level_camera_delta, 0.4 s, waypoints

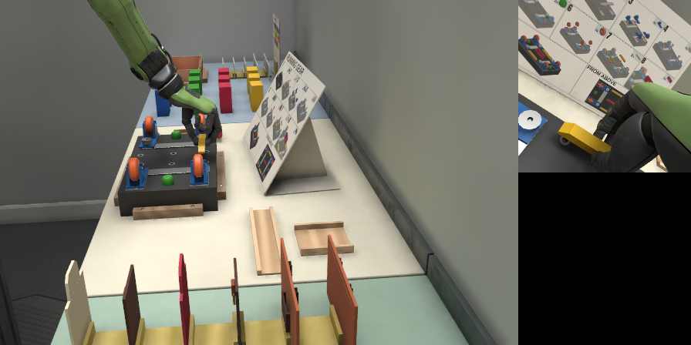R -150 462 1287, 1 100 0, 100 -1 6, 11, tips 16 33 124, 24 59 126, 6 59 125, -10 43 56. Base. Camera 566, -1 39 92, 100 3 0

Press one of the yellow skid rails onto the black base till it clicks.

R507515504501499500489t501510497i499495498m500495498r500500500 B500500500
